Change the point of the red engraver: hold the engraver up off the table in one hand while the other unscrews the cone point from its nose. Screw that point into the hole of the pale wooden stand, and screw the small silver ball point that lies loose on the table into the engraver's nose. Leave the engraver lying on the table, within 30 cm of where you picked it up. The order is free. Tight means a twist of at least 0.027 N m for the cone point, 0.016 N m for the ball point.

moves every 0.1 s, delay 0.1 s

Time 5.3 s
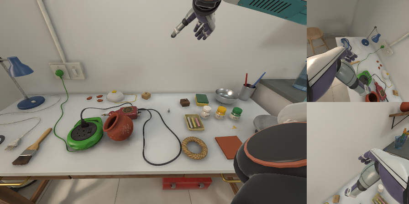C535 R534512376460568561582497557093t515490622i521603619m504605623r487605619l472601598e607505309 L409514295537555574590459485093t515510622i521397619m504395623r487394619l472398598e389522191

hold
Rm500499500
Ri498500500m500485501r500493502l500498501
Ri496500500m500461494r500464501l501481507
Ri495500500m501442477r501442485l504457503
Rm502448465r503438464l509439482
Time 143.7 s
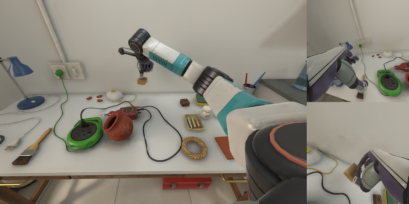C535 R487569406494600498513503599000t515536605i520556604m507532570r492529564l483531557e556548343 L406531308524590537553520418068t515493622i521410623m504410623r488408619l472408603e399491188

R483493480507485507500 L489503515501506484500
R482492479507484507500 L489502514500506485500
R482492479506484507500 L490502514500506485500
R483493480506485507500 L491503513501506486500
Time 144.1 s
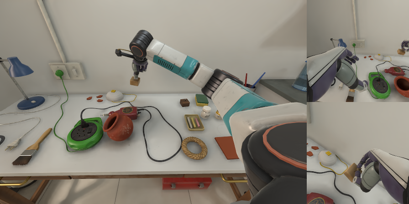C535 R479565397483598506489492599000t515536605i520556604m507532570r492529564l483531557e563549341 L401532315548581534548508413071t515495622i521410622m504409623r488409619l472408603e394502195

R482493479507485507500 L492503510501505489500
R482492479507484507500 L495501507501503492500
R483492480507484507500 L497500505500502495500
R483493480507485507500 L499500502500501497500
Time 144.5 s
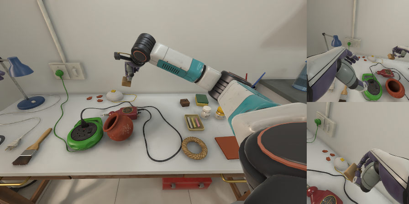C535 R471562388471595511468480592000t515536605i520556604m507532570r492529564l483531557e568550339 L399533319564571530542501409072t515496622i521409622m504409623r488409619l472408603e392512202

R483494480507485507500
R483493479507484507500e509498497
R483492480506484507500e507498498
R482492480506485507500e505500498 Le502496500
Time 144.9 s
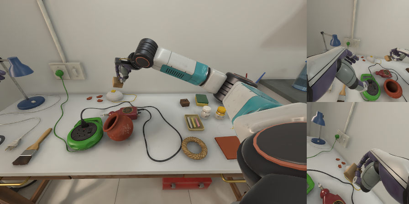C535 R463559379459590513450466580000t515536605i520556604m507532570r492529564l483531557e572550338 L398533320566569530541500409072t515496622i521409622m504409623r488409619l472408603e392513204

R482493480507485507500
R482493480507484507500
R482493480507484507500
R482494481507485507500
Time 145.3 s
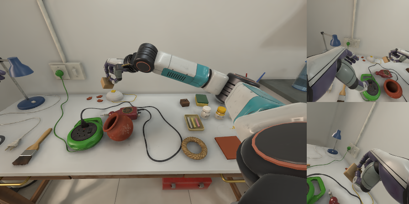C535 R454556371447584511437453562000t515536605i520557604m507532570r492529564l483531557e573551338 L398533320566569530541500409072t515496622i521409622m504409623r488409619l472408603e392512204

R483494481507485507500
R483493481507485507500
R482492481507485508500
R482493480507484507500
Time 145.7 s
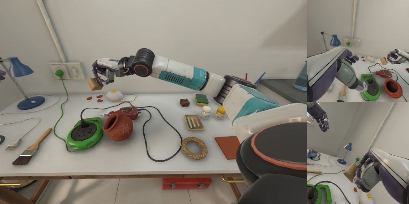C535 R446553362437578506431441541000t515536605i520557604m507532570r492529564l483531557e571552338 L398533320566569530542500409072t515496622i521409622m504409623r488409619l472408603e392512203

R482493480507484507500
R482492481507484507500
R482493481507485507500
R482493481507485507500
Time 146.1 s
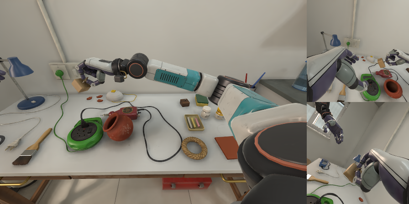C535 R437550353429570497431430517000t515536605i520557604m507532570r492529564l483531557e567553339 L398533320566569530542500409072t515496622i521409622m504409623r488409619l472408603e392512203

R482493481507484507500
R482493481507484507500
R481493480507485507500
R481493480507485507500
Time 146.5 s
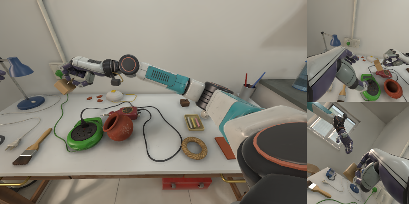C535 R429547344424563487437422494000t515536605i520557604m507532570r492529564l483531557e556561339 L398533320566569530542500409072t515496622i521409622m504409623r488409619l472408603e392512203

R481493481507484507500
R481493481507484507500
R482493481507485507500
R484493483507487506500
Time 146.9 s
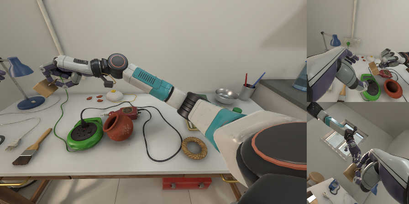C535 R420543334422556473452418469000t515536605i520557604m507532570r492529564l483531557e536571336 L398533320566569530542500409072t515496622i521409622m504409623r488409619l472408603e392512203

R486494486506489505500
R490496490504492503500
R494497493502495502500
R497498496501497501500
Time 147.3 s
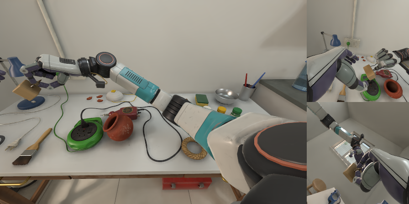C535 R414541329423553466463418456000t515536605i520557604m507532570r492529564l483531557e526571335 L398533320566569530542500409072t515496622i521409622m504409623r488409619l472408603e392512203

hold
hold
R501499500 L501500500
Re503498502 L504503501500499501500
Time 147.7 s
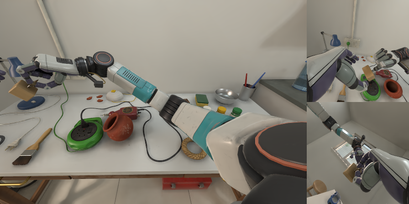C535 R414541328423553464464418455000t515536605i520557604m507532570r492529564l483531557e525571334 L398533320566569530542500409072t515496622i521409622m504409623r488409619l472408603e392512203

L508507502501498501500
L512510503501498501500
L514513503501498501500
L514513504
